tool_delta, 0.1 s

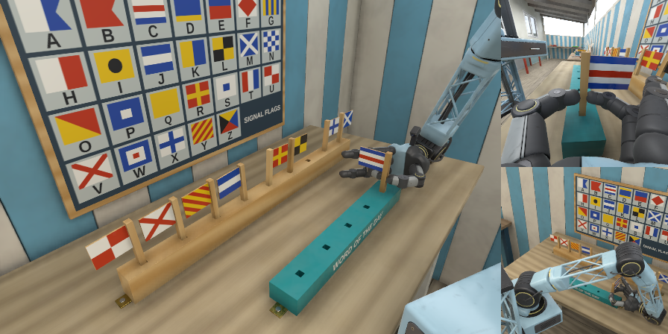R 321 398 686, -74 -1 -67, -67 0 74, 8, tips 0 -19 158, 30 111 168, 0 13 160, -30 111 168. Base. Camera 476, -2 46 89, 100 4 0

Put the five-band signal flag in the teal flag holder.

R491499501500500500492t500503499i500500500m500497499r500500500 B500500500
